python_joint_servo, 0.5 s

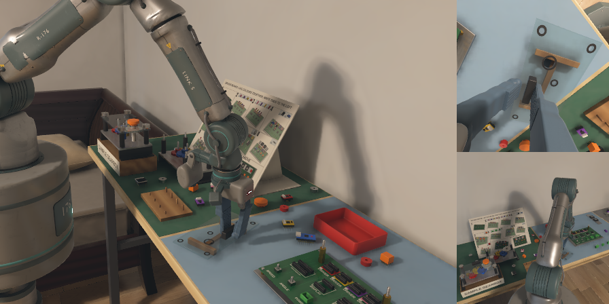R joints 17 45 103 16 31 -80, 572 -133 835, 7 13 -99, -75 66 3, 22. Torso joints 199. Base. Camera 467 -1031 1363, 10 93 -35, 99 -9 5
arm.servo_j([0.305, 0.793, 1.799, 0.283, 0.536, -1.390])
arm.gripper.move(0.022)
torso.move(0.199)
base.move(0.000, 0.000, 0.000)

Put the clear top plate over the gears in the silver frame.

arm.servo_j([0.306, 0.795, 1.796, 0.283, 0.538, -1.390])
arm.gripper.move(0.005)
